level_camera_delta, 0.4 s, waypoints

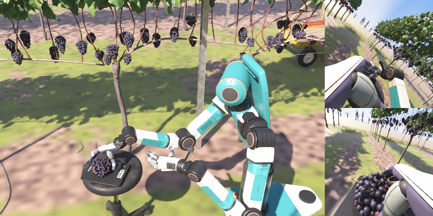R -337 1122 1240, -25 90 -36, -93 -12 35, 93, tips 15 -20 117, 21 114 113, 4 116 116, -12 116 113, -29 111 91. L -34 968 1159, -33 13 93, 94 4 33, 93, tips 15 10 122, 21 -103 119, 4 -105 123, -13 -106 119, -28 -102 98. Camera 1748, -1 53 85, 100 2 0

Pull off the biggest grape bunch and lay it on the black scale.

R509447511500500500499t500500500i500500500m500500500r500499499l500499500 L500500500
